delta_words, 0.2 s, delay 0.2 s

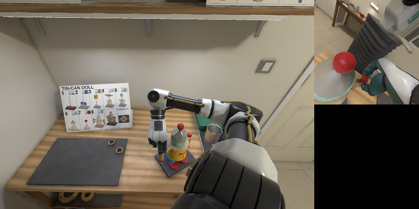R 25 545 357, 2 100 -7, 1 -7 -100, 18, tips 14 30 124, 24 63 126, 7 64 126, -10 42 56, -22 42 51. Base. Head -51 39. Camera 1510, 0 64 77, 100 -1 0

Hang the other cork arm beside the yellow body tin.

R right 17 away 10 tipaway 0 close 15t501507499i499496499m500495498r500501500l501500501 B500500500
